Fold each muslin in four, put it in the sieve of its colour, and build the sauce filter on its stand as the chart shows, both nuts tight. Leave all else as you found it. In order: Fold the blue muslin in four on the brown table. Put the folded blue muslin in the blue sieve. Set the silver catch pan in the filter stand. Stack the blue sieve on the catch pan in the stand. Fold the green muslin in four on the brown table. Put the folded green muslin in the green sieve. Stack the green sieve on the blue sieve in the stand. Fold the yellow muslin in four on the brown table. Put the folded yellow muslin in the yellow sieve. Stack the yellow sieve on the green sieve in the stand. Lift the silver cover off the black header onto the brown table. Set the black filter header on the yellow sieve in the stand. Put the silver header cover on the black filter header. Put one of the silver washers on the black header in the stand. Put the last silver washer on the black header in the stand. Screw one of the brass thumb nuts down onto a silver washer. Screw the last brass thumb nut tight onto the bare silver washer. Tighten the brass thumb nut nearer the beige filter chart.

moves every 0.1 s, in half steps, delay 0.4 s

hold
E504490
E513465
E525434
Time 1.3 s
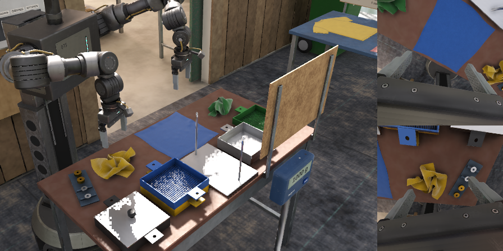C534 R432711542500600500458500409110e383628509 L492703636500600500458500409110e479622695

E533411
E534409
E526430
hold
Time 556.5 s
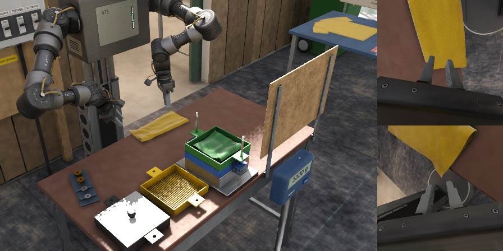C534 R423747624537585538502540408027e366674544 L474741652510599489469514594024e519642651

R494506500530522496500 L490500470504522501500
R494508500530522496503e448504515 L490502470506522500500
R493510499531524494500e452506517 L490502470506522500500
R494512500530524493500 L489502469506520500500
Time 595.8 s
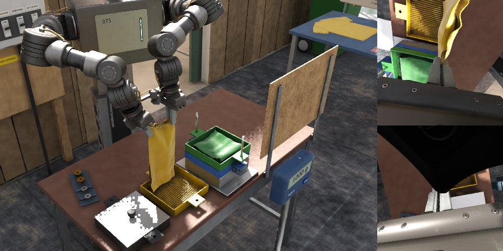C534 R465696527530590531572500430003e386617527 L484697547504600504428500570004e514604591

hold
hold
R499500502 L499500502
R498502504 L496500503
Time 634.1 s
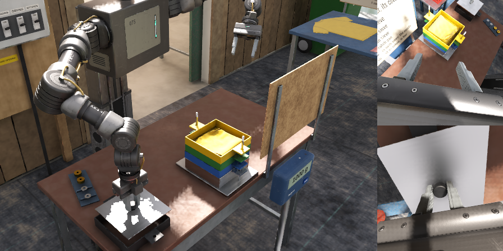C534 R453742486500600499570500571027e403638496 L555665626478571433405500531071e562619735

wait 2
R508498509
R518498519
R530498533503498501500
R537498540
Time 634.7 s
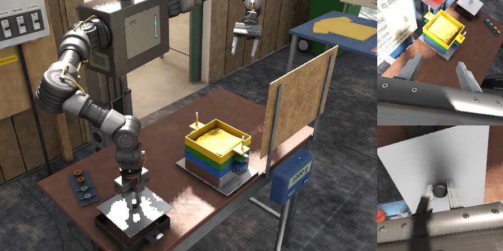C534 R454741487500600499570500571027e404637496 L555665626478571433405500531071e562619735

R545498547e541496503
R545500547
R543500545
R543502545
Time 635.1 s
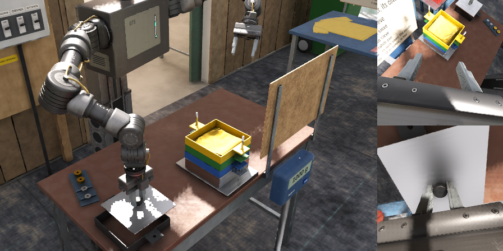C534 R458741491500600500570500572027e406638496 L555665626478571433405500531071e562619735

R545502547
R548504549
R550506551
R550508551
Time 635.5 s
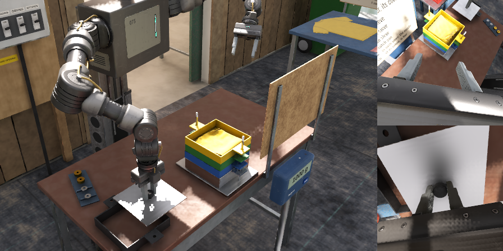C534 R466741500500600501570500572027e415638497 L555665626478571433405500531071e563618735

R546512549
R543514545e556510517
R537518540
R532520532
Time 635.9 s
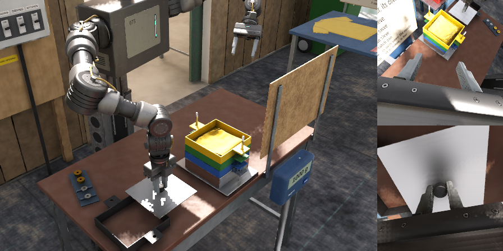C534 R476743509500600501570500572027e424640499 L555665626478571433405500531071e563618735

R524532527
R519542521
R512544514
R507534507
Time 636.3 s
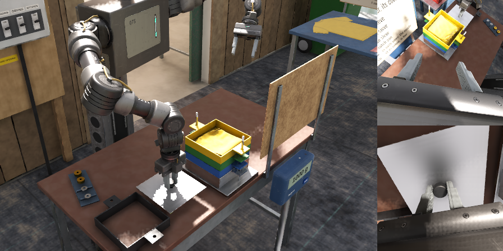C534 R484746518500600501570500572027e435642502 L555665626478571433405500531071e563618735

R503520505
hold
hold
hold
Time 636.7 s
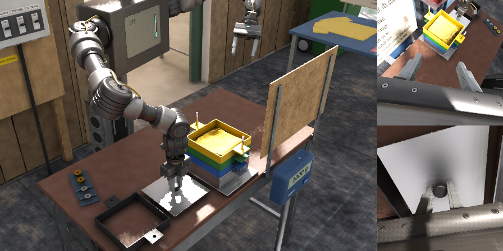C534 R488754522500600501570500572027e441648505 L555665626478571433405500531071e563618735

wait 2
R500502500
R500504500
R500508500
R500508500
R500508500
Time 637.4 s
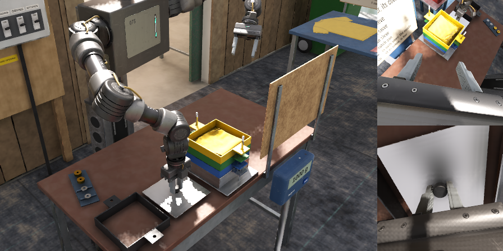C534 R488756522500600501570500572027e442650506 L555665626478571433405500531071e563619735

R500498500
hold
hold
hold
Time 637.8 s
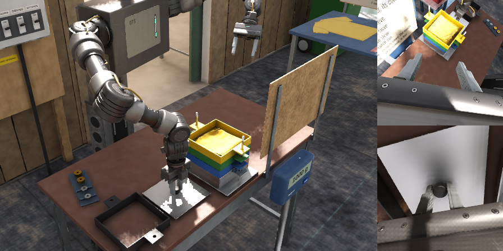C534 R488758522500600501570500572027e442652506 L555665626478571433405500531071e562619735

hold
hold
R498498501499500498511
hold
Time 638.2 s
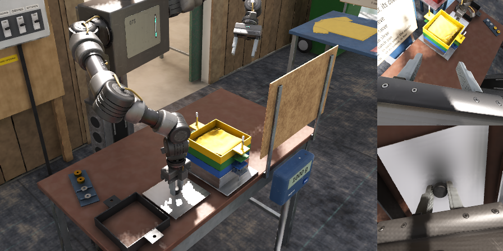C534 R488758522500600501570500572027e442652506 L555665626478571433405500531071e562619735

R498500501497502499500
hold
hold
hold
R501480497
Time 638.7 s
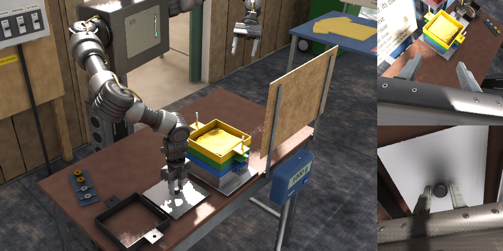C534 R488758522500600500570500572038e442652506 L555665626478571433405500531071e563619735

R501462497502498499500
R501452497
R496458498
R493460493501500502500
R484462484501500502497
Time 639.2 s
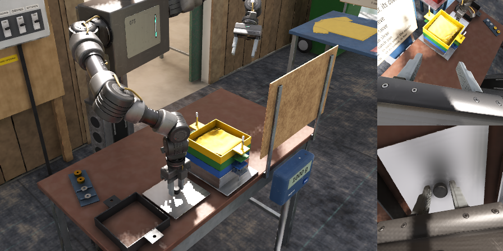C534 R488757522500600499570501571038e442651506 L555665626478571433405500531071e562619735

R476466475
R472472473
R479482480
R492492491
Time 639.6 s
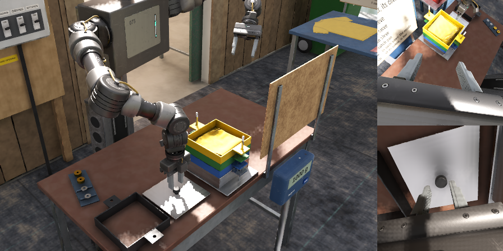C534 R487748521501600500569500572038e439645504 L555665626478571433405500531071e562619735

hold
hold
hold
hold
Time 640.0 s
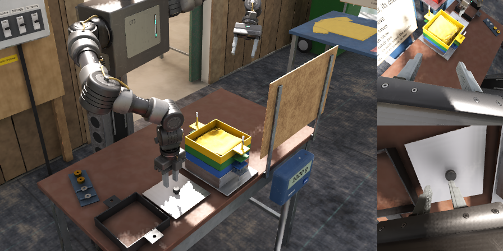C534 R483743516500600500570500572035e433641501 L554665626478571433405500531071e563619735

hold
R488498489
R475496474500500500497
R456494457
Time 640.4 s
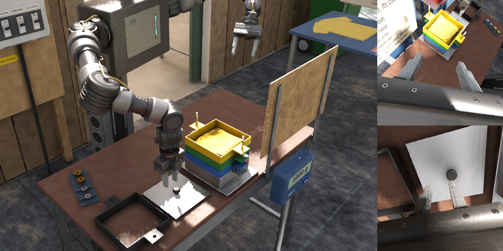C534 R483742516500600500569500572035e433641501 L555665626478571433405500531071e562619735

R445492445500500500495
R438492438e438484484
R437494437
R438496438
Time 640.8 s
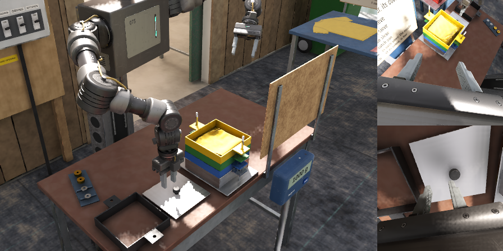C534 R481742514500600500569500572034e430641500 L555665626478571433405500531071e562619735

R438496438500502500495
R439498440
R438500438498500501497
R441500439
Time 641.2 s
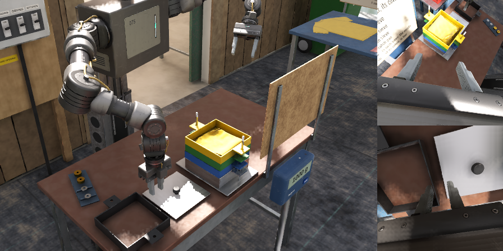C534 R469741503500600500569500572029e418638497 L554665626478571433405500531071e562619735

R441500439
R441504439
R441510439500500500497e465498502
R439518440e472502502
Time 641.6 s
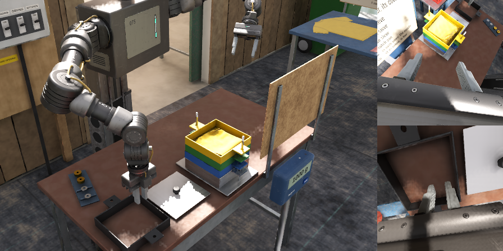C534 R457740491500600500570500572022e406638496 L555665626478571433405500531071e562619735

R443522442e480506502
R453522452
R465518463
R482508481
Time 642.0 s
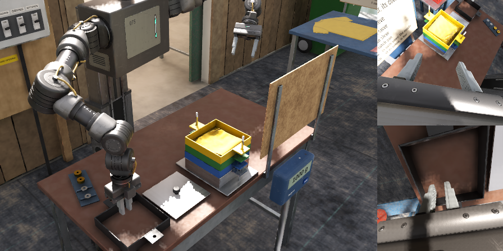C534 R446741479500600500570500572019e398638496 L555665626478571433405500531071e562619735

R494502495
hold
hold
R500500500
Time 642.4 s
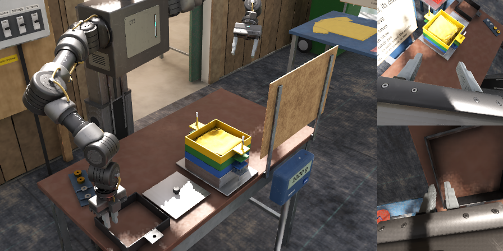C534 R436745469500600500570500572019e395639496 L555665626478571433405500531071e563618735

R500504500
R500510500
R500518500500502500500
R500524500
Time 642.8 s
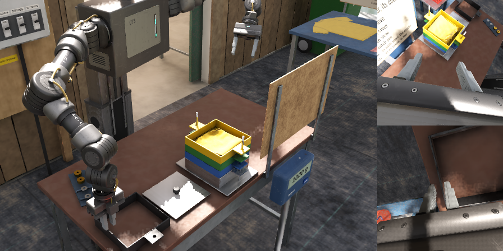C534 R435746468500600500570500572019e395640496 L555665626478571433405500531071e563618735

R502528499
R501532502
R501530502
R500530500
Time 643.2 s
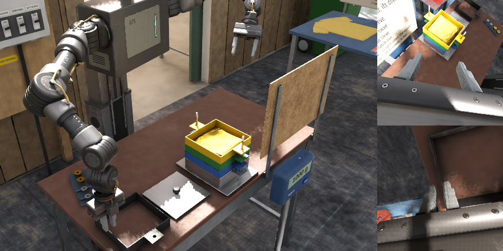C534 R435748468500600500570500572019e395641496 L555665626478571433405500531071e563618735

R500528500499502498497
R500524500
R500514500500500500500
hold
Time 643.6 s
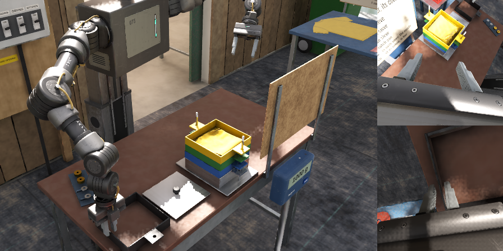C534 R435754468500600500570500571019e398644497 L555665626478571433405500531071e563618735

hold
hold
R500500500
hold
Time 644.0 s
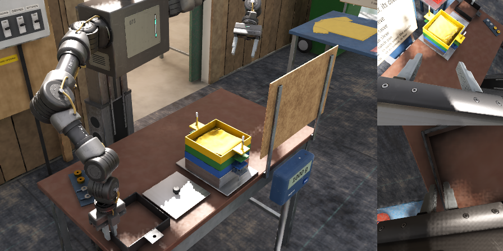C534 R435758468500600500571500571016e399647497 L555665626478571433405500531071e563618735

hold
R500500500500500500485
hold
hold
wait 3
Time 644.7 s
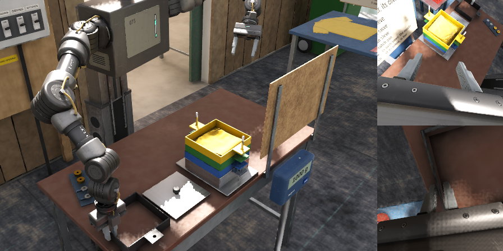C534 R436758468500600500571500571016e399647497 L555665626478571433405500531071e563618735

hold
R498484501
R499468503
R502446503
R502434506
R503426505
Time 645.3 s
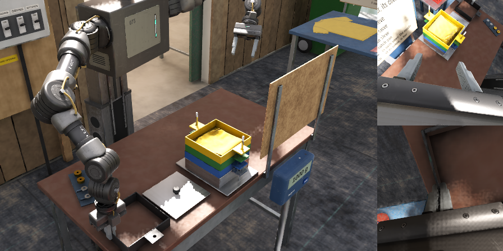C534 R436758468500600500570500571004e400647497 L555665626478571433405500531071e563618735

R506428508
R512430511
R516432516e488462501
R522432521
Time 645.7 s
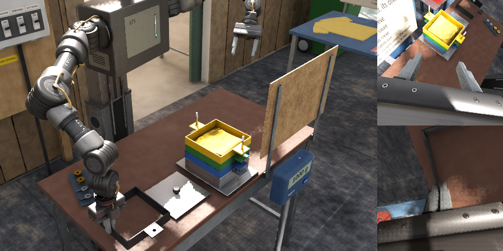C534 R436750468500600499570500571004e396642497 L555665626478571433405500531071e563618735

R525432526
R530434530
R533436533
R537440536
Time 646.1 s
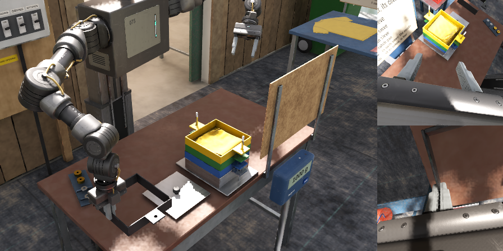C534 R438736470500600499571500571004e392635497 L555665626478571433405500531071e563618735

R539444536
R538452537
R538456537
R539462539502498499500e530472501
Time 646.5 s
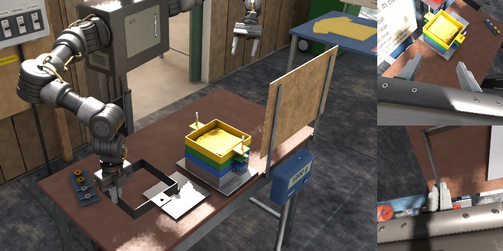C534 R443723476500600499571501571004e391629497 L555665626478571433405500531071e563618735

R543464541e534460503
R542466544
R545466547
R548468549
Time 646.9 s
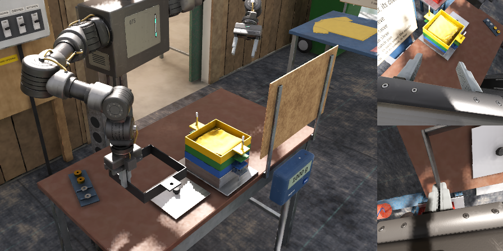C534 R450713483500600499571501571004e395625497 L555665626478571433405500531071e563618735

R551470550e552464508
R552472551e556462510
R553476553501498502500e556468510
R552480554e556482510
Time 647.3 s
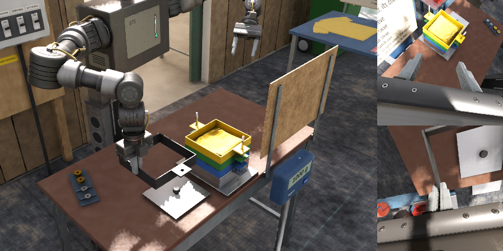C534 R459706491500600500570500571004e401619497 L555665626478571433405500531071e562619735

R551484552e553488510
R550490551502500499500e551490511
R551494553e555492513
R552498551e556492515
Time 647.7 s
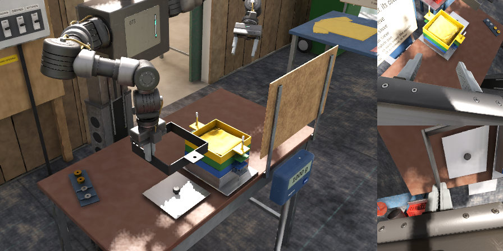C534 R469701501500600500570501572004e412613499 L555665626478571433405500531071e563618735

R553498553
R553500553
R551500552
R551500552
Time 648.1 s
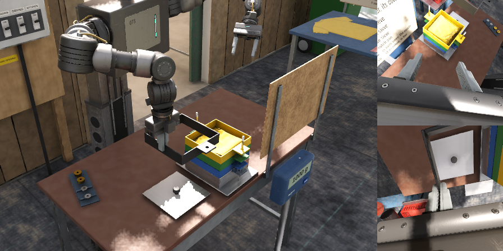C534 R479699511499600500570501572004e423610501 L555665626478571433405500531071e563618735

R551500553
R551502553
R550502551
R550502551e553496531
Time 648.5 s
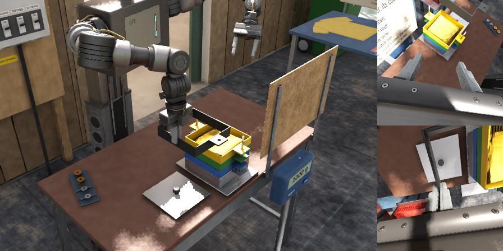C534 R490699522499600500570501572004e435610505 L555665626478571433405500531071e563618735

R547506548
R545514547
R543526545
R535530537
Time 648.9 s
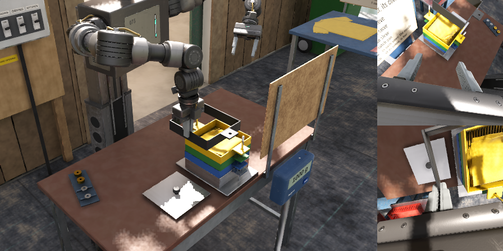C534 R500700532499600500570501572004e447610510 L555665626478571433405500531071e563618735

R525526526
R512514514
hold
hold
